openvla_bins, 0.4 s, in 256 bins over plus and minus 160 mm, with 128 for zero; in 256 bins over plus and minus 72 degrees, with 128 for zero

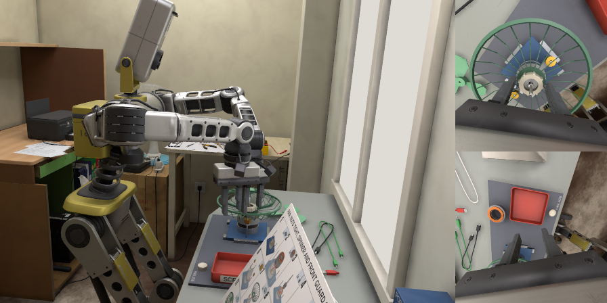R 18 150 1046, -4 97 25, -96 3 -29, 42. L 67 166 1272, -5 97 25, -90 7 -42, 61. Base. Camera 579, 4 -97 -25

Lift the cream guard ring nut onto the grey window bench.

128 128 128 128 128 128 97 128 128 128 124 216 151 141 128 128 128
